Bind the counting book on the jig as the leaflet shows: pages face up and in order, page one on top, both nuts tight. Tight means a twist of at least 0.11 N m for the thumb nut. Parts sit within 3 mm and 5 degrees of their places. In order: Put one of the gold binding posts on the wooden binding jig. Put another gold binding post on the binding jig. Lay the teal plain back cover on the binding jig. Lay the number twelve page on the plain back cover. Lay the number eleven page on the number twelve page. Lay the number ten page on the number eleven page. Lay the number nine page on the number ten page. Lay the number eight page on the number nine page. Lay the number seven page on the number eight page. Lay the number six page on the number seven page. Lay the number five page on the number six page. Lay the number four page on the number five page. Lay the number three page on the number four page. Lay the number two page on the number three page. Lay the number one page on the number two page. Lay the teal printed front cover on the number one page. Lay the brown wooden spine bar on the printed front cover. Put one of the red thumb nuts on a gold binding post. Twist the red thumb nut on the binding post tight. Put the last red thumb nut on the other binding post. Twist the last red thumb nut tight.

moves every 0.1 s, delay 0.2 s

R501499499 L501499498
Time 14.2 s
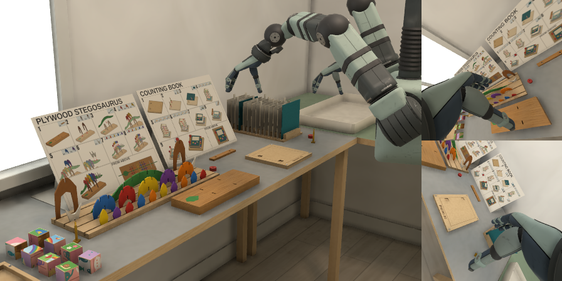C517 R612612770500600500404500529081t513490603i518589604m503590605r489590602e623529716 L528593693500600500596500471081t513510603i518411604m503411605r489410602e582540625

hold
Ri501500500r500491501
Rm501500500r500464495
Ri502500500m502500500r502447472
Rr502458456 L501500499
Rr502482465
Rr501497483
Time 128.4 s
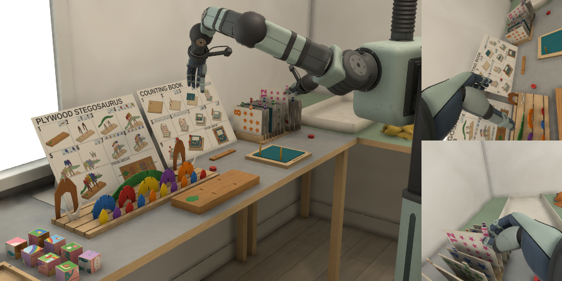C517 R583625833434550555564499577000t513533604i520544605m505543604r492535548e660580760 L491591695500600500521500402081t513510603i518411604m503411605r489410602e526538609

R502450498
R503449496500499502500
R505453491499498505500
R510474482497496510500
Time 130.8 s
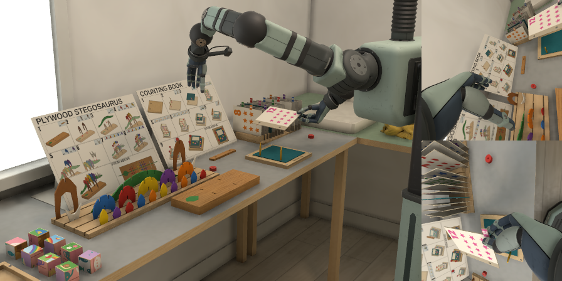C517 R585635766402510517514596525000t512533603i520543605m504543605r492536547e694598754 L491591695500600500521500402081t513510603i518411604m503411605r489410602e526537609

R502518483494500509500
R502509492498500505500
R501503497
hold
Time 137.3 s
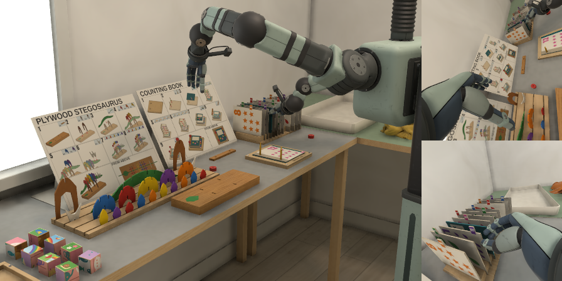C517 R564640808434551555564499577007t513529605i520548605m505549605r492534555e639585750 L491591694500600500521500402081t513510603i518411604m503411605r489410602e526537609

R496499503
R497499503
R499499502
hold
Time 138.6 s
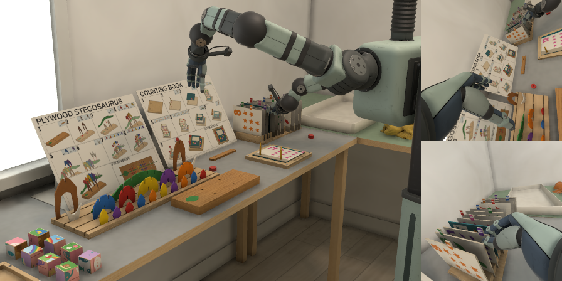C517 R560640811434550555564499577000t512533605i520545606m505546606r492534555e635586747 L491591694500600500521500402081t513510603i518411604m503411605r489410602e526537609

Ri498492496r500500497
R501495499t502516494
R501490499m499492497r500500498
R502483500r500500498
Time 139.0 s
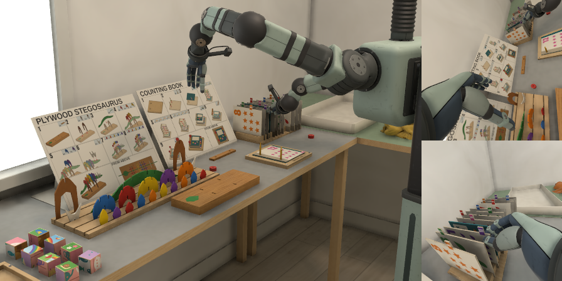C517 R560640811434551555564499577000t513535604i520545605m506545604r492534552e635586747 L491591694500600500521500402081t513510603i518411604m503411605r489410602e526537609

R502478500
R502474500r500500498
R502475500
R502480500r500501498
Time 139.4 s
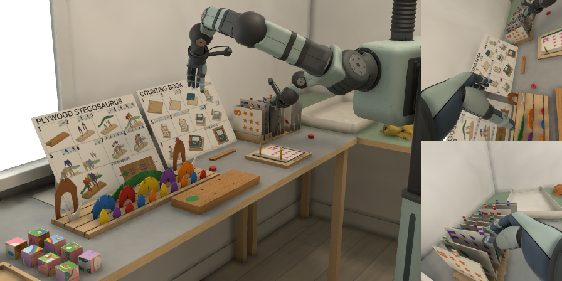C517 R560633811434551555564499577000t513535604i520545605m506545605r492534550e636582749 L491591694500600500521500402081t513510603i518411604m503411605r489410602e526537609

R501487499
R501493499
Rr500501499
R502499500
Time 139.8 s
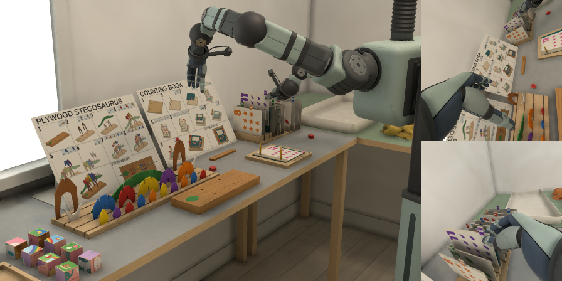C517 R560625811434551555564499577000t513535604i520545605m506545605r492535548e637578751 L491591694500600500521500402081t513510603i518411604m503411605r489410602e526537609

hold
hold
hold
hold
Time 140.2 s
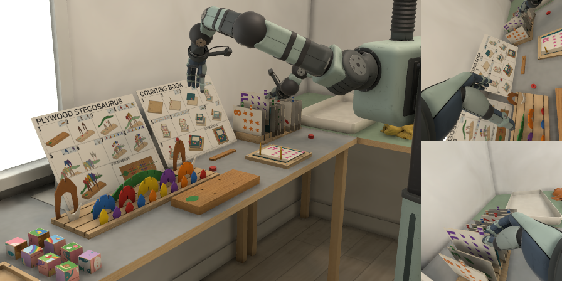C517 R560625811434551555564499577000t513535604i520545605m506545605r492536547e638578751 L491591694500600500521500402081t513510603i518411604m503411605r489410602e526537609

R502485499
R502470499
R502457500
R502451499500500501500
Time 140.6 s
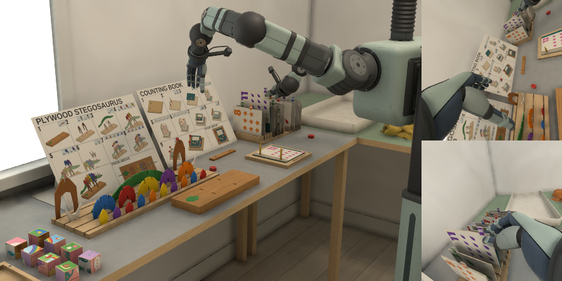C517 R560621811434551555564499577000t513535604i520545605m506545605r492536547e638577751 L491591695500600500521500402081t513510603i518411604m503411605r489410602e526537609

R503457494497499505500
R504471489493497509500
R506488485489495511500i499493497m498492495r500501499
R507502483488495513500
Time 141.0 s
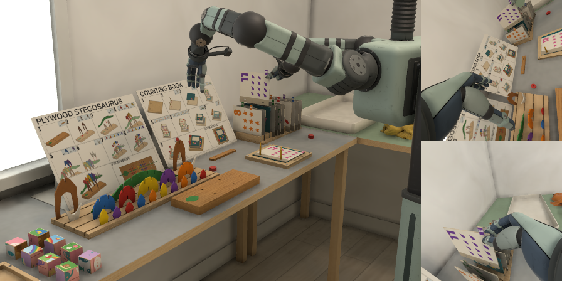C517 R560603809431549553563505578000t513535604i520545605m506545605r492536547e641569753 L491591694500600500521500402081t513510603i518411604m503411605r489410602e526537609

R509511481487496514500
R509514479486496513500t501516493m500493496
R511516478486496513500e526520507
R513519478486496513500
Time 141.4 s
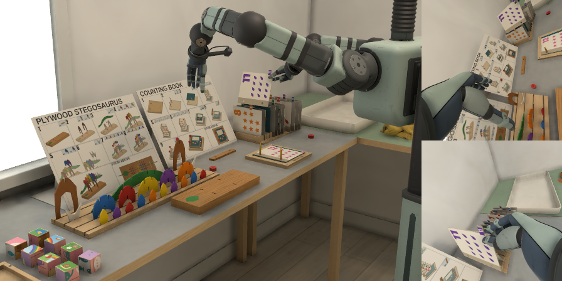C517 R562604802420544541555527579000t513535604i520546605m504545604r492537547e650571758 L491591695500600500521500402081t513510603i518411604m503411605r489410602e526537609

R516523477485497512500
R517526475485498511500
R519529474484498511500
R519530474484498510500
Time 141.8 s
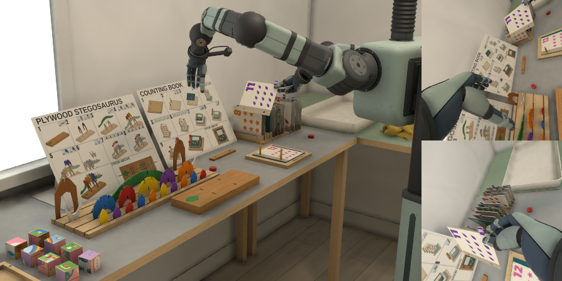C517 R568614790410534526542556571000t512535604i520545605m504545604r492537546e663580761 L491591694500600500521500402081t513510603i518411604m503411605r489410602e526538609

R519530473484499510500
R519531472483500510500e530522494
R519529473483500509500e529521492
R517527474483501510500m501493497
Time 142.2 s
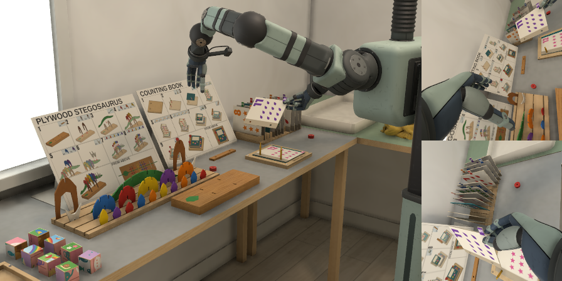C517 R575627778405524518530578555000t512535604i520545605m504545604r492537546e676589760 L491591694500600500521500402081t513510603i518411604m503411605r489410602e526538609

R515526474484501510500
R515524473484501510500
R513521474484501511500
R511519476485501511500
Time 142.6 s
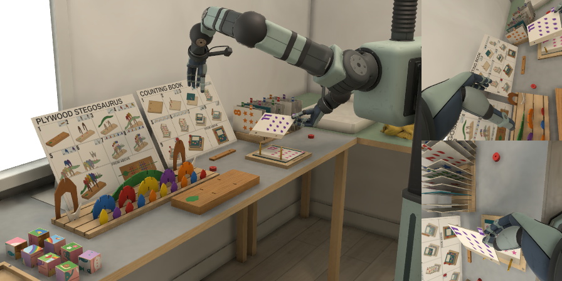C517 R582639766402514514518593533000t512535604i520545605m506545605r492537546e689597756 L491591694500600500521500402081t513510603i518411604m503411605r489410602e526538609

R509514480488501509500
R506510485492500506500
R503505492496500504500
hold
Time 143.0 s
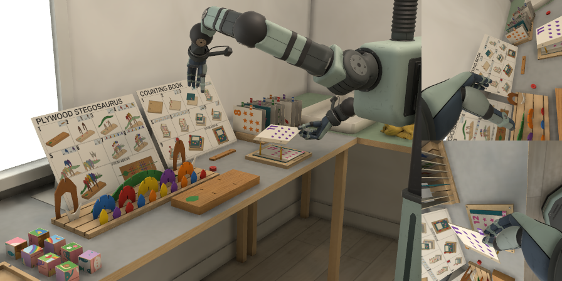C517 R586646757401503514504599513000t512535604i520545605m506545605r492537546e697602751 L491591694500600500521500402081t513510603i518411604m503411605r489410602e526538609

hold
hold
hold
R501504499499499502500
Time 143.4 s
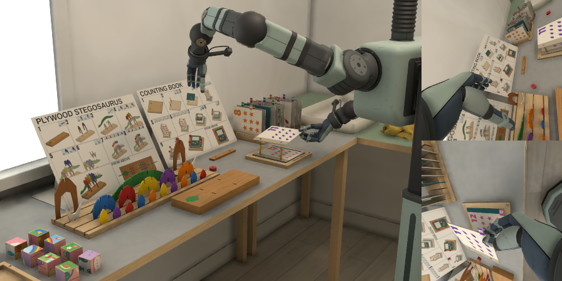C517 R586647755401501514502599511000t512535604i520545605m506545605r492537546e699603750 L491591695500600500521500402081t513510603i518411604m503411605r489410602e526537610

R501509499499498505500
R501512499499498506500e503511492
R501512499499498506500
R501508499t502516493i498494498m499492496
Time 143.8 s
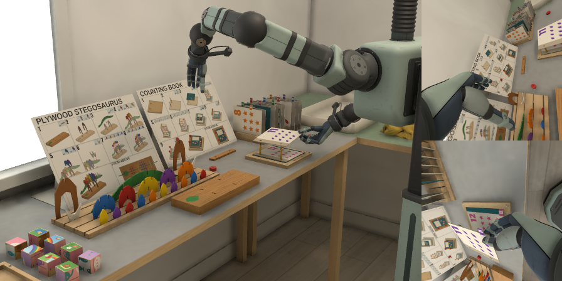C517 R586650755401496512498599510000t512535604i520545605m506545605r492537546e699604749 L491591694500600500521500402081t513510603i518411604m503411605r489410602e526537609

R501504499
R501503499
R501504499
R501505500
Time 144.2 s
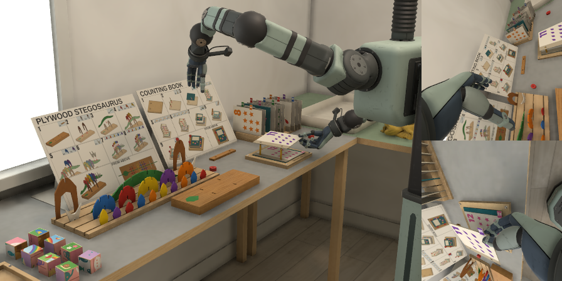C517 R586653755401492511493599509000t513535604i520545605m506545605r492537546e700607747 L491591695500600500521500402081t513510603i518411604m503411605r489410602e526537609

R501507500
R501508499
R501508499501500499500
hold
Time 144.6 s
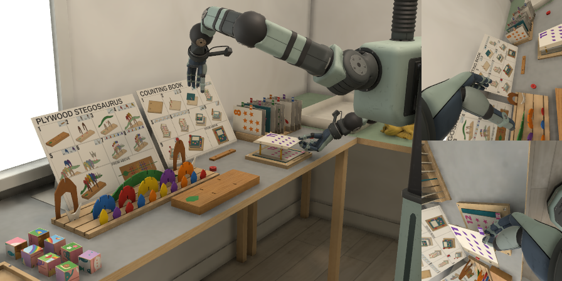C517 R586656755401492511493599509000t513535604i520546605m506545605r492537546e699608747 L491591695500600500521500402081t513510603i518411604m503411605r489410602e526537609

hold
hold
R501496500500500501500
R501492500499500501500
R501489500499500501500
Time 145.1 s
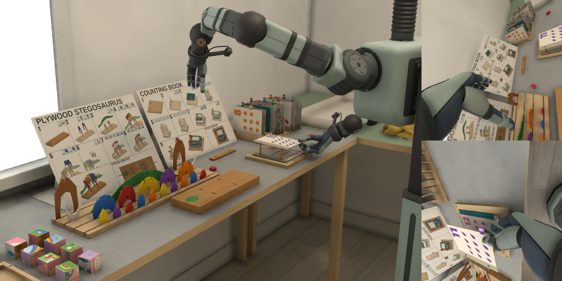C517 R586658755401493511494599510000t513535604i520546605m506545605r492537546e699609746 L491591695500600500521500402081t513510603i518411604m503411605r489410602e526537609

R501487499
R501488499
R501490500
R501493500
